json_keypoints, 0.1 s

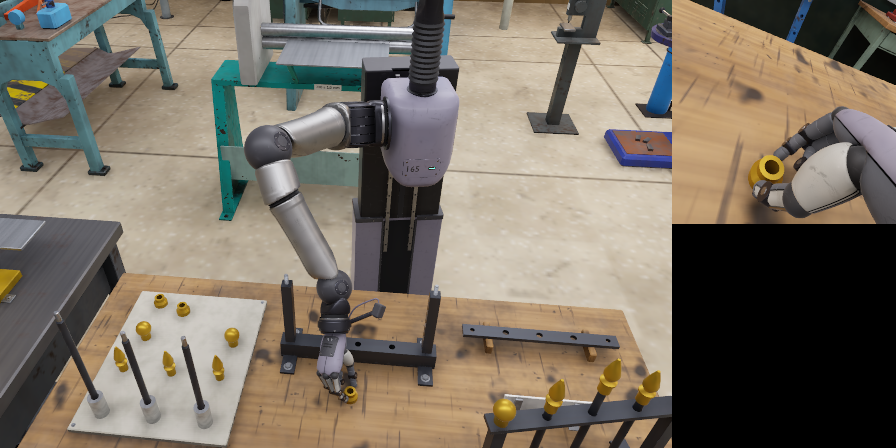R 555 -206 11, 22 35 -91, 85 -53 0, 13, tips 12 21 104, 13 58 105, 6 37 62, -8 34 55. Base. Camera 1177 -276 906, -79 6 -61, 7 100 0
{"arm": {"points": [528.8, -248.5, 119.8, 541.3, -197.5, 10.6, 569.2, -215.2, 10.6], "thumb": [12.3, 21.5, 104.4], "index": [12.6, 57.7, 105.1], "middle": [5.6, 36.6, 61.9], "ring": [-8.1, 34.1, 55.0]}, "base": [0.0, 0.0, 0.000]}

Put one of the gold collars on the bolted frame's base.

{"arm": {"points": [528.9, -248.4, 119.8, 543.9, -199.1, 10.7, 566.7, -213.5, 10.6], "thumb": [12.4, 26.1, 104.5], "index": [12.6, 53.1, 105.1], "middle": [5.6, 36.6, 62.1], "ring": [-8.1, 34.1, 55.1]}}
